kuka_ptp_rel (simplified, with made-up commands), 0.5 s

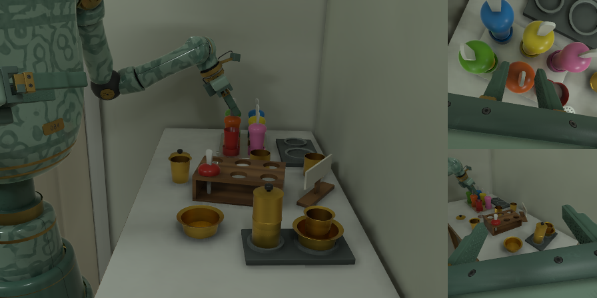R joints -9 31 19 135 -96 74 -88, 352 -190 1169, 43 90 -7, 86 -38 35, 110. L joints -10 23 39 115 56 -104 -137, 329 561 945, 41 29 -86, 57 -82 -1, 38. Torso joints 420. Base. Camera 825 -706 1326, -36 86 -35, 92 39 2

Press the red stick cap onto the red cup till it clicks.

R: PTP_REL {A1 -0.04, A2 0.00, A3 0.06, A4 -0.07, A5 0.08, A6 0.04, A7 -0.11}
L: PTP_REL {A1 3.07, A2 3.72, A3 -0.63, A4 10.80, A5 14.67, A6 -18.98, A7 11.79}
